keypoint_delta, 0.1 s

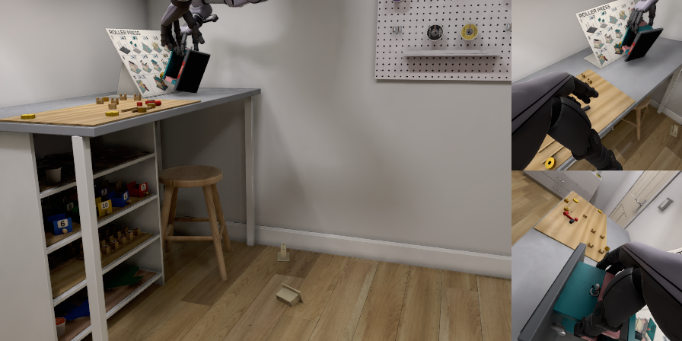R -282 27 2134, -4 100 -7, -55 -8 -83, 66, tips 16 -1 125, 24 86 125, 5 74 125, -13 76 121, -38 95 107. L -210 -16 1609, 30 91 30, 75 -3 -66, 96, tips 15 12 123, 26 -105 124, 5 -106 125, -16 -106 122, -40 -102 103. Base. Camera 998, 0 24 97, 100 1 0

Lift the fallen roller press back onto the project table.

R492494487494497499511505524t501543497i498477497m500489496r500495499l500499501 L499500501500499501500499501 B500500500
